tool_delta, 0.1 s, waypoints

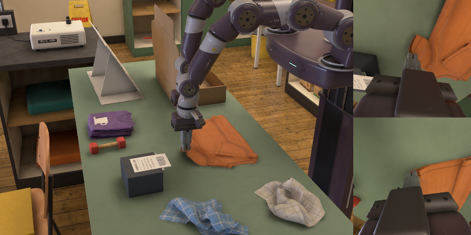R 20 787 1481, -3 100 -2, 96 4 27, 3. L 23 762 1245, -4 100 0, 96 4 27, 2. Base. Camera 815, 0 47 89, 100 1 0

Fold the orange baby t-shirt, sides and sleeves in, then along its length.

R500502495505499500501 L501509484496499500500 B500501500
